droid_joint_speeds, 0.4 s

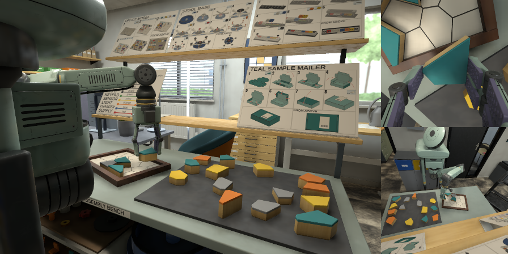R joints -78 112 66 122 58 96 -104, 573 59 101, 0 0 -100, 81 -59 0, 58. Torso joints 581. Base. Camera 11 -396 310, 87 45 -18, 46 -89 1

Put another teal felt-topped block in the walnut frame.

[-0.12, -0.02, 0.15, -0.25, 0.12, 0.01, -1.14, 0.59, 0.001, 0.000, 0.000, 0.000]
